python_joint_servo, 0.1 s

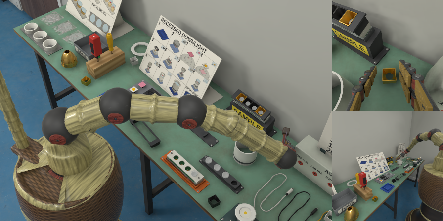R joints 56 62 23 44 60 59 63, 656 -552 865, 68 32 -66, 42 -91 -1, 51. Torso joints 267. Base. Camera -492 -838 2287, 54 40 -74, 59 -81 -1
arm.servo_j([0.972, 1.077, 0.403, 0.775, 1.040, 1.033, 1.104])
arm.gripper.move(0.051)
torso.move(0.267)
base.move(0.000, 0.000, 0.000)

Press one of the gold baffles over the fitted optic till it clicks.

arm.servo_j([0.963, 1.121, 0.394, 0.746, 1.051, 1.021, 1.102])
